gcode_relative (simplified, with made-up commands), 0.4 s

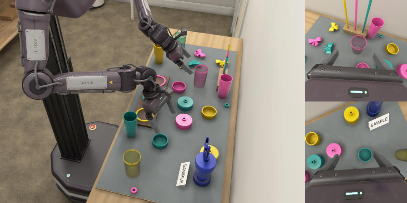R 473 -205 915, 42 -12 -90, -31 -95 -2, 110. L 507 145 938, 65 18 -73, 25 -97 -1, 110. Base. Camera 614 -995 1823, -17 69 -71, 97 24 1

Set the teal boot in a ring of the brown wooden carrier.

T1 G91 G1 X-9.3 Y-31.1 Z-37.6 A1.0 B4.7 C-15.9 S84.0
T2 G91 G1 X51.1 Y-71.4 Z-0.1 A-0.6 B3.2 C-16.9 S85.2
